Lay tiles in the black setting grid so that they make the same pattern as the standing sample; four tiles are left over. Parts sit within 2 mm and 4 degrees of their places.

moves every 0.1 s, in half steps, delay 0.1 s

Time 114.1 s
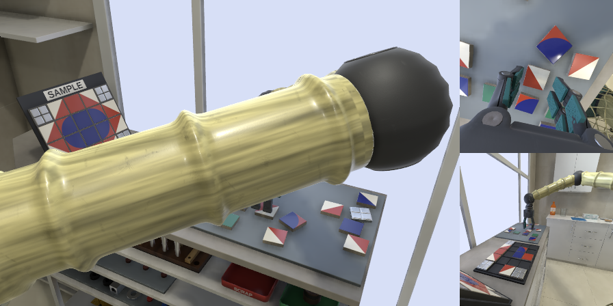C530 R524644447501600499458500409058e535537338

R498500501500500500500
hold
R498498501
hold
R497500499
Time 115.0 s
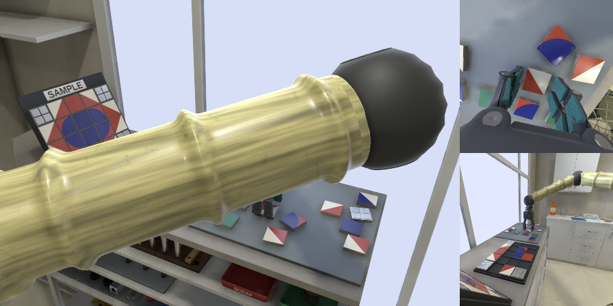C530 R524648448501600499458500409058e535538340

R498510501
hold
hold
R499498498500500500485
hold
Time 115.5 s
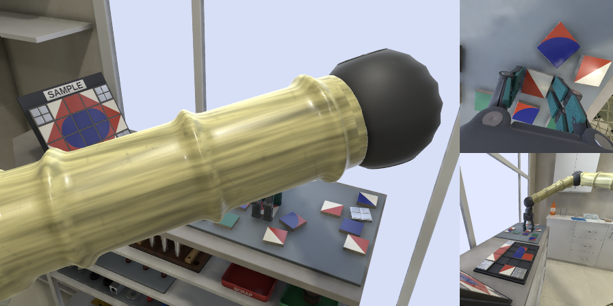C530 R524650448501600499458500409058e534538340

hold
R498500501
hold
R498500501500500500493
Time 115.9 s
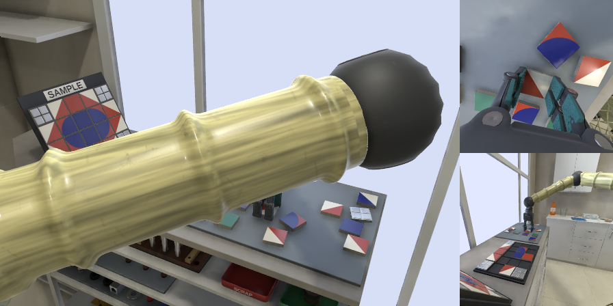C530 R524650448501600499458500409048e534538340

R498500501500500500504
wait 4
R497488499
R492476501
R469466507e498492501
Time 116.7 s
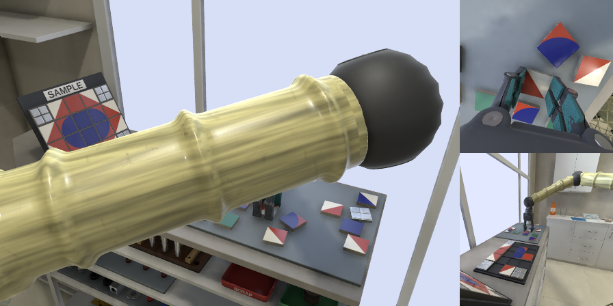C530 R524648448501600499458500409048e534537340

R437466513e493486515
R407478519e483474536
R388488525500502500500e476470551
R382494527e473474559
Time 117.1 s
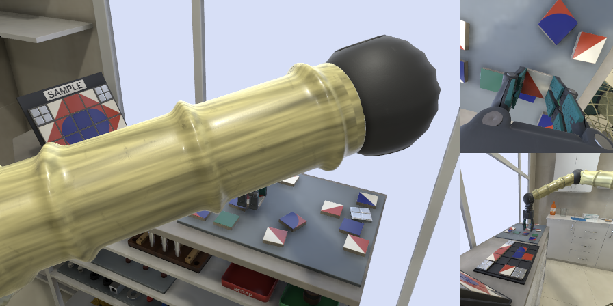C530 R509643451501600500458500409048e531532347

R382496527e469476565
R383498524499502503500e467480566
R389500524e465484566
R401500522e465482560
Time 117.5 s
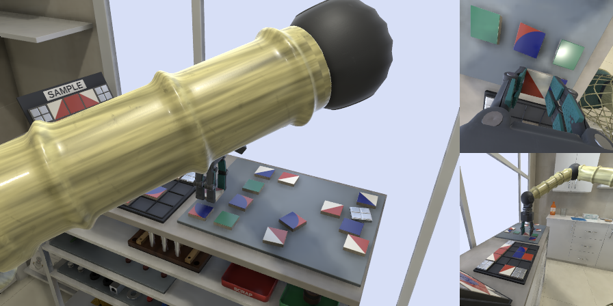C530 R483643457501600499456499410048e524527361

R413500519e466484553
R431502515502502499500e473492542
R448506511
R468508505
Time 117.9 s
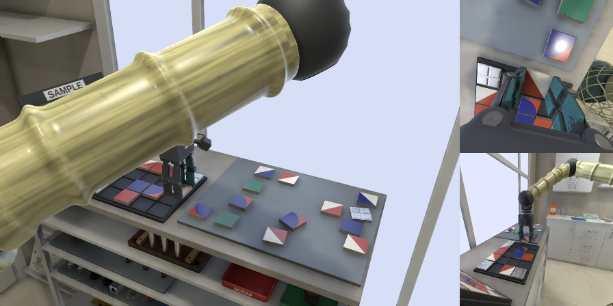C530 R466643461501600499455500411048e517525371

R482508504
hold
R497500499
hold
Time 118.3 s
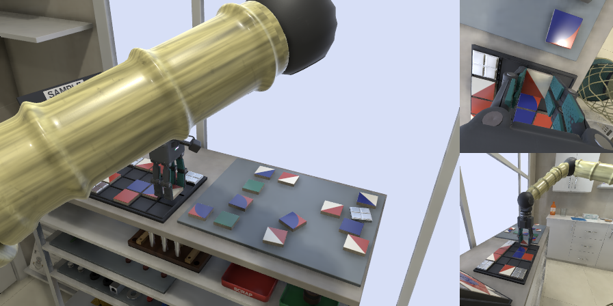C530 R462645462501600500455500411048e516525373

hold
R498508501
R499518503
R501520502
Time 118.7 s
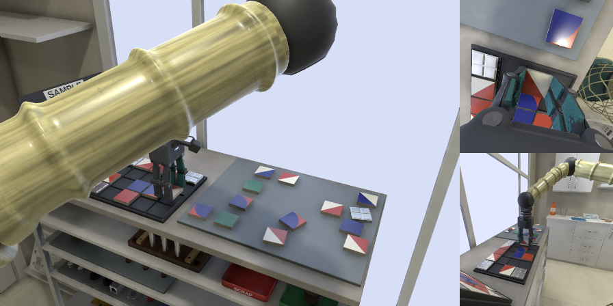C530 R462646461501600500455500411048e516526374

R500518500501500502500
R499512498
R499506498
R498500501
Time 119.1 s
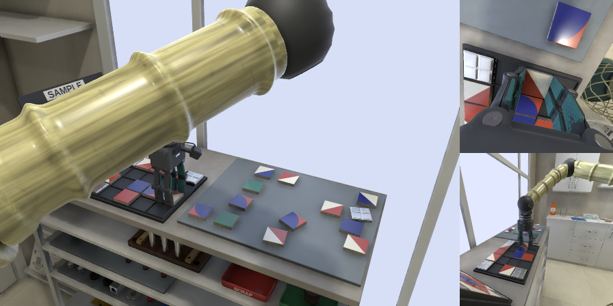C530 R462650461500600500455500411048e516527375

hold
hold
hold
R500500500500500500510
hold
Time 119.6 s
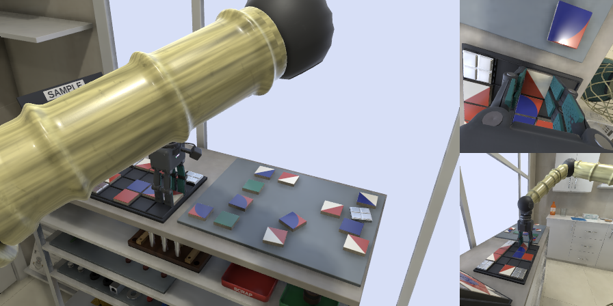C530 R462650462500600500455500411048e516527375

hold
hold
R500492500
R500478500e504496492
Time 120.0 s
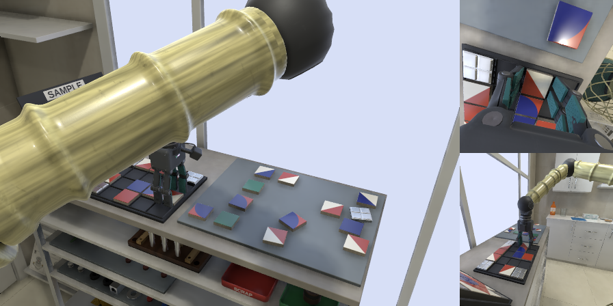C530 R462650462500600500455500411058e516527375

R520464497e514494475
R554458491e526494454
R589468486e535504440
R616484485e540514434
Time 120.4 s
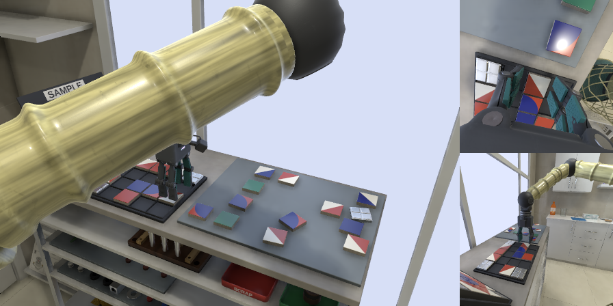C530 R471642460500600500455500411058e521526365

R630496484e541522432
R633498485499498498500e537528437
R630500484e532526441
R630500484e526526450
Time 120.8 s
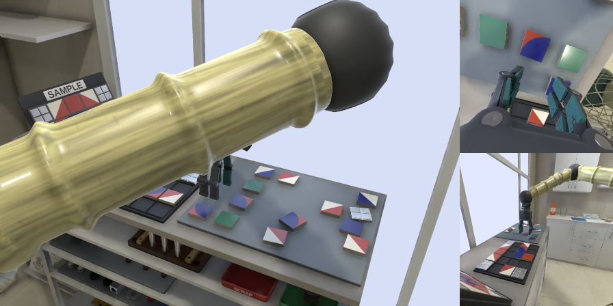C530 R499641457500600500456500410058e529532351

R630500484e523524453
R632500483e518524463
R632500483499498498500e515524467
R630500484e512522474
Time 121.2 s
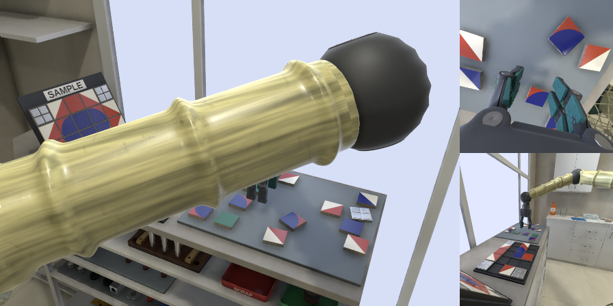C530 R528641453500600499456499410058e534537342

R622500485e509520484
R610500487
R592502489
R572502493
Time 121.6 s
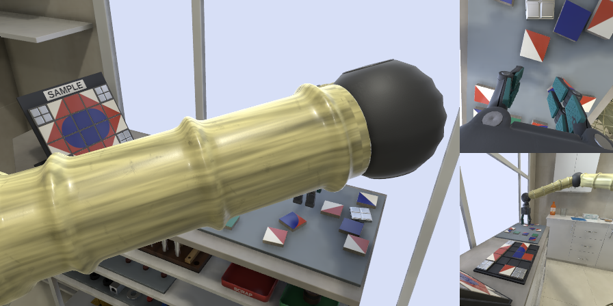C530 R555642450499600499457499410058e535541339

R549506495
R526508497
R508504499
hold
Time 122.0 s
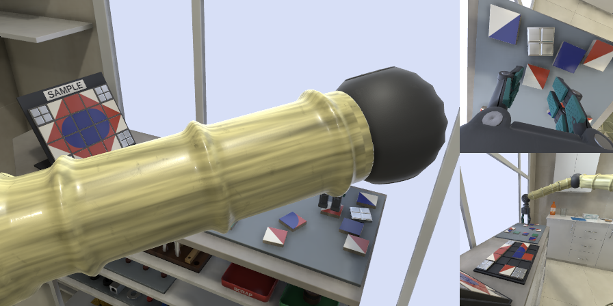C530 R565644449500600499457499410058e535542340

R494496502
hold
R494496500
hold
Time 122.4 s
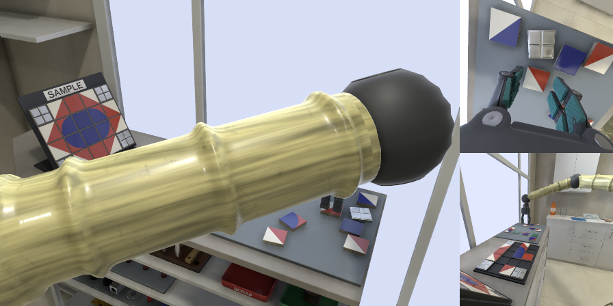C530 R565644449500600499457499410058e535541340

hold
R491498499
hold
R496500500
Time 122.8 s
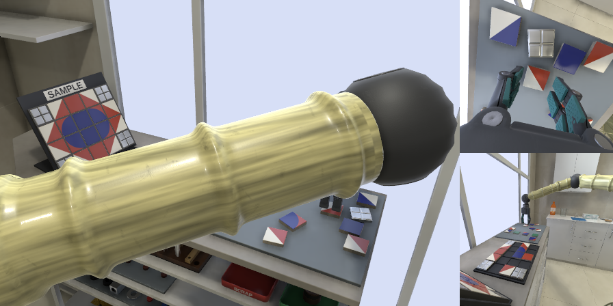C530 R564643449500600499457499410058e535541340

hold
hold
R504518499
R506532498
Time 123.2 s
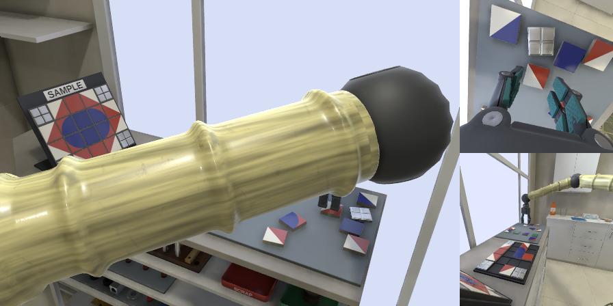C530 R564643449501600499457499410058e535541341

R506534498
R504526500502500499500e502520506
R502514499
R501506497
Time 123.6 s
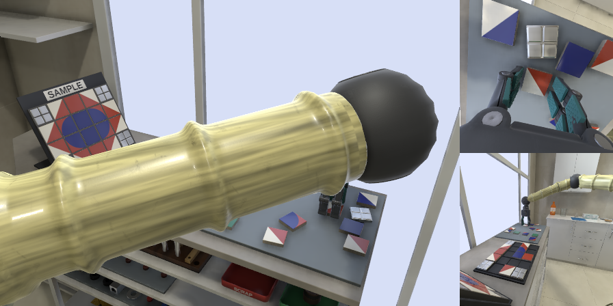C530 R565649449501600499457500410058e535544342

hold
R500500500500500500485
hold
R497498499
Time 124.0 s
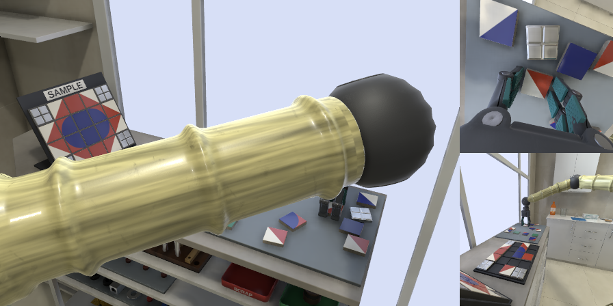C530 R565650449501600499457500410053e535545342

R497498499
hold
R498498501500498500493
R498498501500498500504
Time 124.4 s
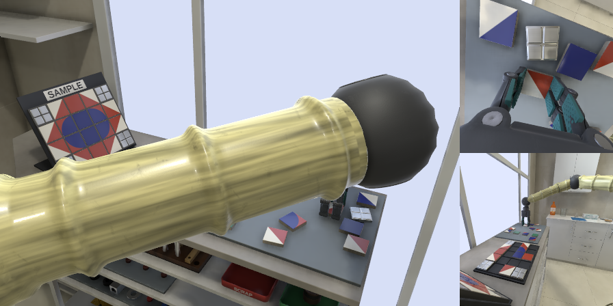C530 R565650449501600499457500410048e535544342

hold
R496498500
hold
hold
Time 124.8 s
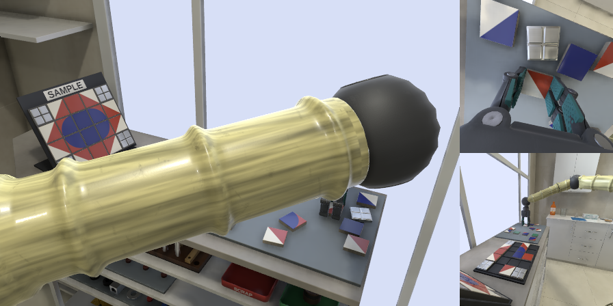C530 R565650449501600499458500409048e535544342

hold
hold
hold
R500500500
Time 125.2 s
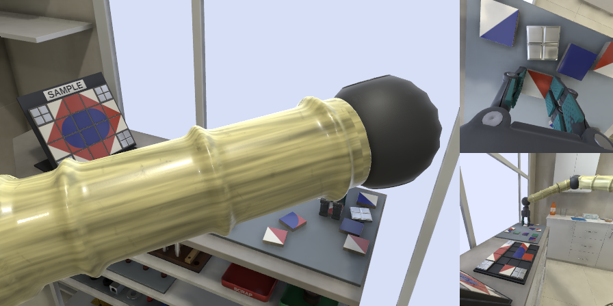C530 R565650449500600499458500409048e535544342

hold
hold
hold
R497486499
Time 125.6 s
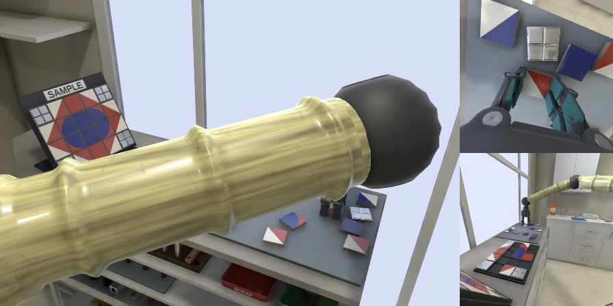C530 R565650449501600499458500409048e535544342

R490472502500504500500
R459466509500520500500
R423468518500536500500
R393478527500548500500e492478514
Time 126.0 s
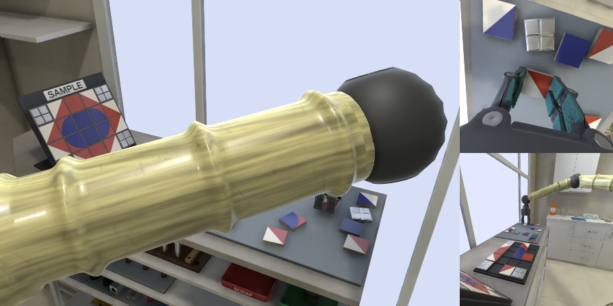C530 R557644451501600500445500416048e535540341

R375488531498556501500e487478528
R367494532498560501500e482476539
R367496532498560501500e480476544
R367498532501558502500e477476547
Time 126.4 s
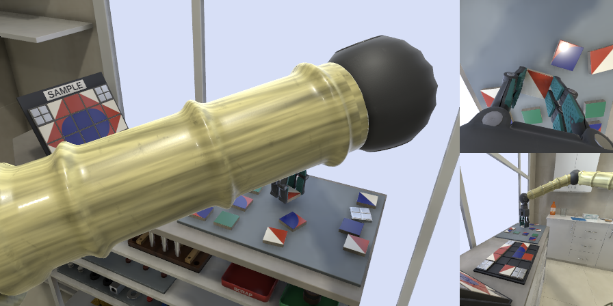C530 R530643458501600499415500448048e531533349

R367498532501558502500e474476550
R371500531501560502500e470476556
R375502531501560502500e463472561
R381504529501558502500e458474565
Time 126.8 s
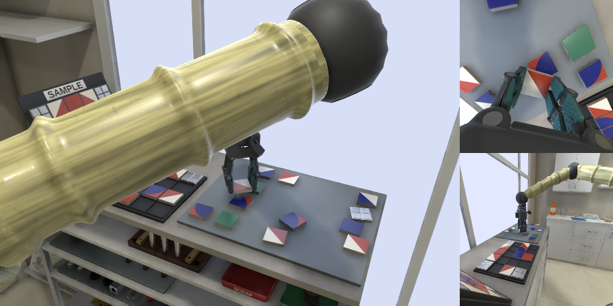C530 R500642465501600499400501491048e523525362

R387504529501558502500e454474566
R395504526501552502500e453474562
R402500523501546502500e453478558
R418500520500536500500e460482547
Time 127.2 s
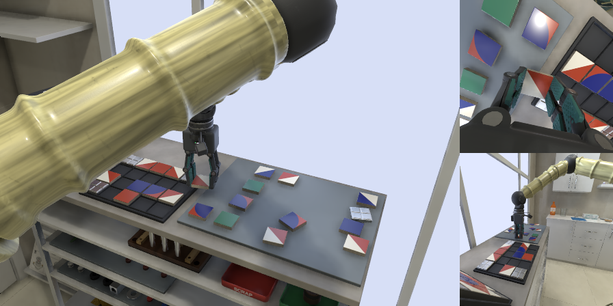C530 R477644471501600500405501530048e512520376

R437502515500528500500
R463508509501520502500
R482510504501510502500
R492506501500504500500
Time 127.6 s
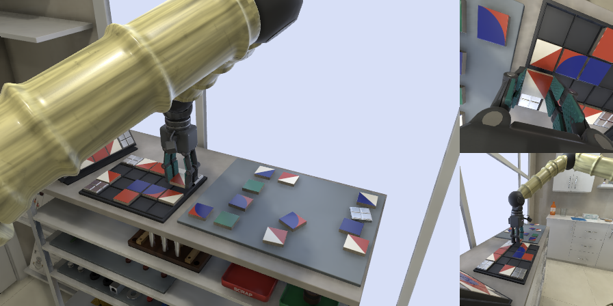C530 R468645473501600500410501544048e507518382

hold
hold
hold
hold
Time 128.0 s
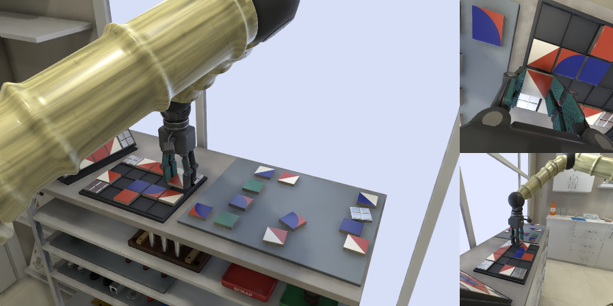C530 R467645473501600499411501545048e506518383

R500498500
R501498502
R503498501
hold
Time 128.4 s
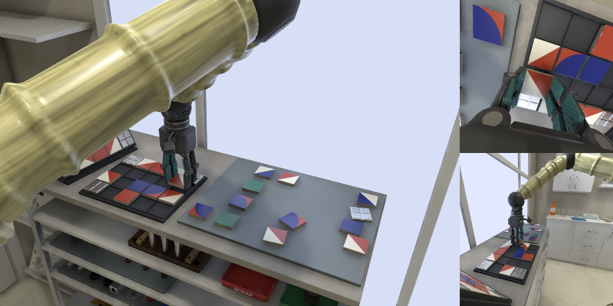C530 R468645473501600499411501545048e506518383

hold
hold
R499508498
R499516498
R500518500
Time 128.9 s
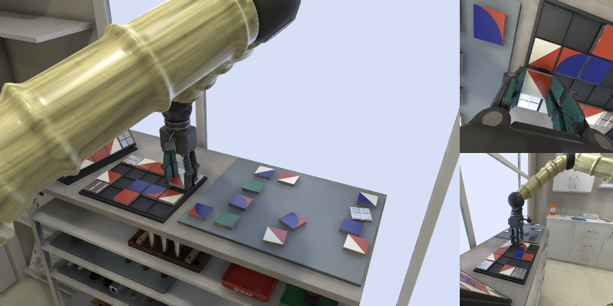C530 R468647473501600499411501545048e506518383

R500514500
R500510500
hold
R498500501
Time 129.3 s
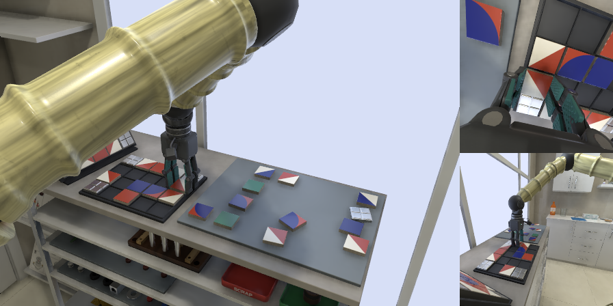C530 R468650473501600499411501545048e506520384

hold
R499500498
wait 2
R500500500500500500510
hold
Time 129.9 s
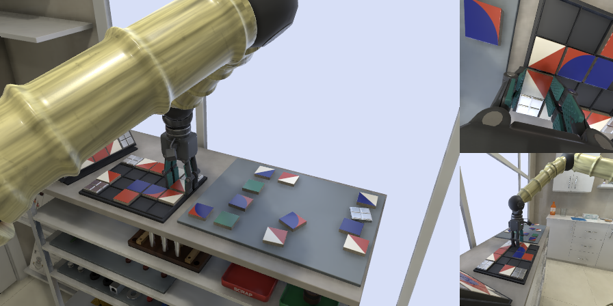C530 R468650473501600500411501545052e506520384

hold
hold
R497492499
R495482498e507496489
R496480500501500502463
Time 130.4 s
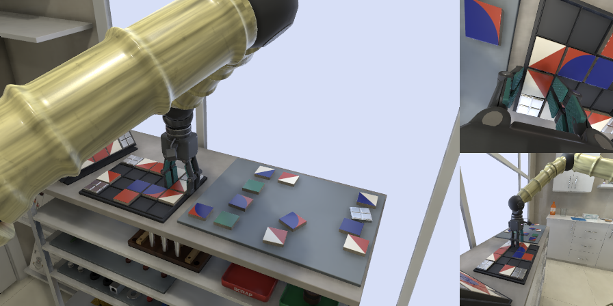C530 R468649473501600500411501545058e506519383

hold
R500498500
hold
hold
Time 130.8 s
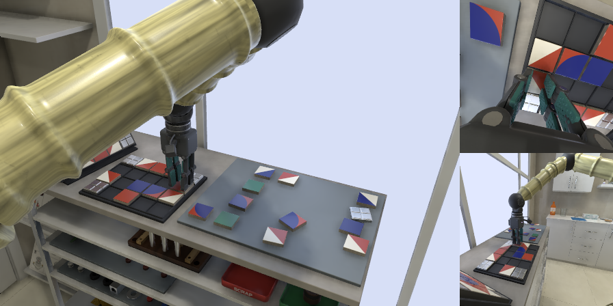C530 R468647473500600500411500545021e507519382

hold
R500504500
R498510501
R498512501
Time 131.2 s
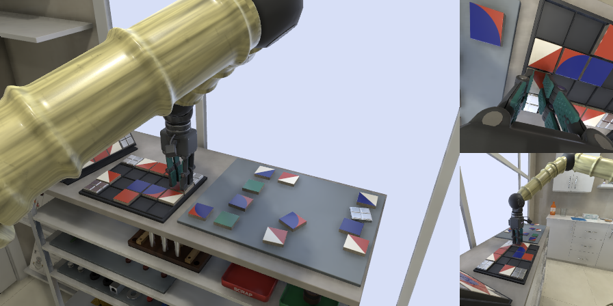C530 R468648473500600500411500545021e507520383

hold
R500504500
hold
hold
R499490498
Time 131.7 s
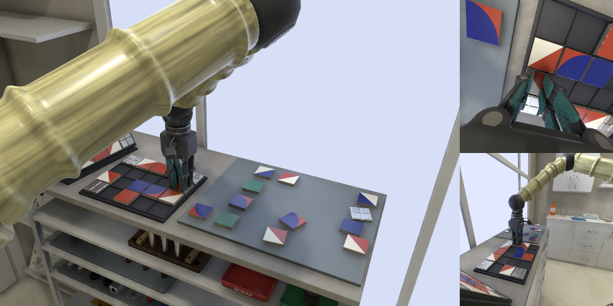C530 R468649473500600500411500545021e507520383

R507476495500500500537
R533464486
R562464473e539494443
R592474462e552506427
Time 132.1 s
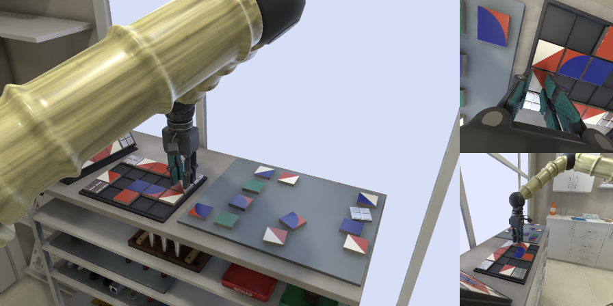C530 R473643471500600500411500545047e511517376

R611490455500502500500e554512422
R617498453e553518423
R617500453e549522424
R619500452e543524426
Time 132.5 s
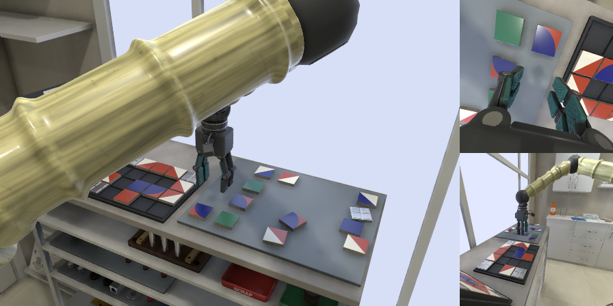C530 R497641461500600500411500546058e523521358

R619500452499502498500e539526428
R619500452e536528429
R617498453499502498500e531526433
R617500453e528528436
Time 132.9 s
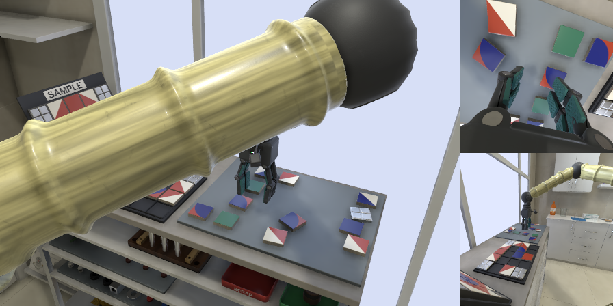C530 R524641451500600500411500547058e531527342

R617498453499502498500e524530444
R617500453e521532447
R614500456e516528458
R604500459499502498500e513524465
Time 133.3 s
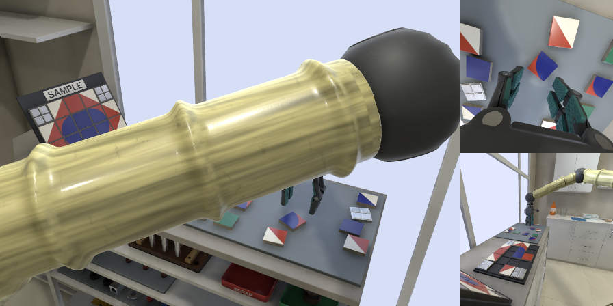C530 R550641440500600500412500548058e536534330

R589500465e509520473
R571502472e506516483
R552502479e503510490
R529504487e502508499
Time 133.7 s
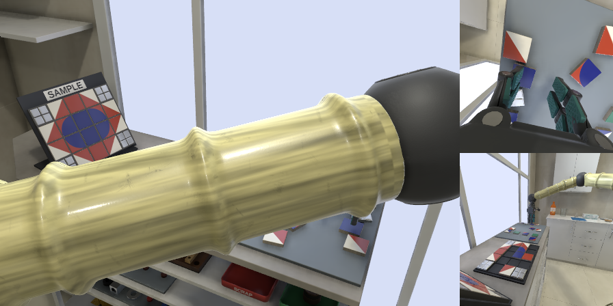C530 R569642432499600500412500548058e538538325

R509504495e501506502
R497500499e501506502
hold
hold
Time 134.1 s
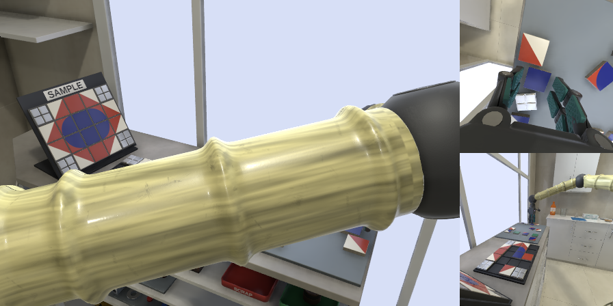C530 R573644431500600500412500548058e538538324

hold
hold
hold
R491498499
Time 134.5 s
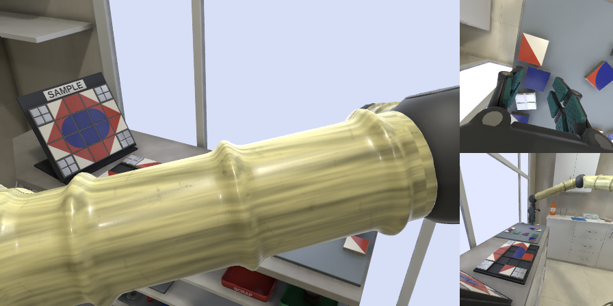C530 R573643431500600500412501548058e538537324

R489498500
R489498500
hold
hold
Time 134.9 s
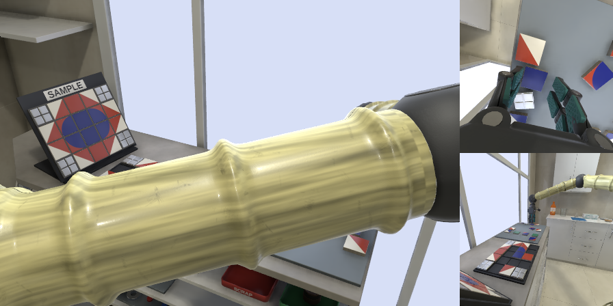C530 R571643431501600500412501548058e538537324

hold
R503518497
R508534497500502500500
R506536498
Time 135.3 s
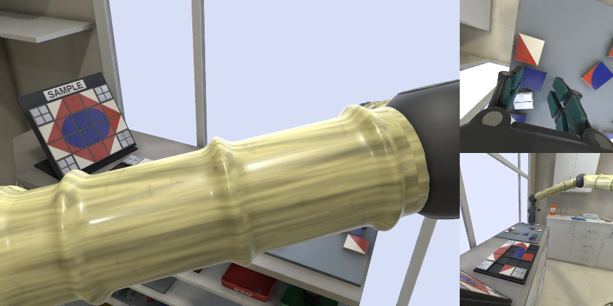C530 R571645431501600499413501548058e538538325

R502526499
R501514497
hold
R499502498
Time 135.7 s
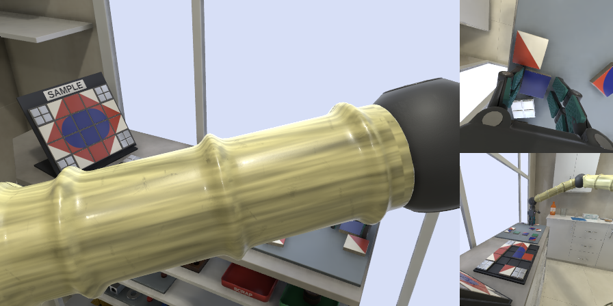C530 R572649431501600499413501549058e538539327

R499502498500500500485
hold
R497502499
hold
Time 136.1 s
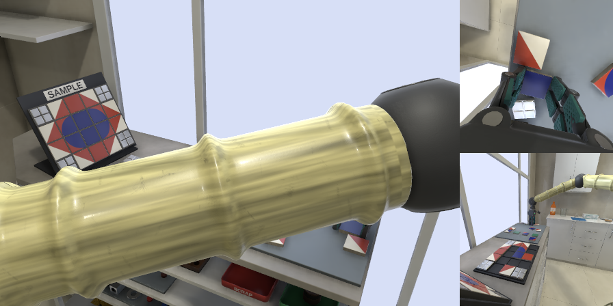C530 R572650431501600499413501549048e538539327

hold
R497502499500500500493
R497502499500500500504
hold
hold
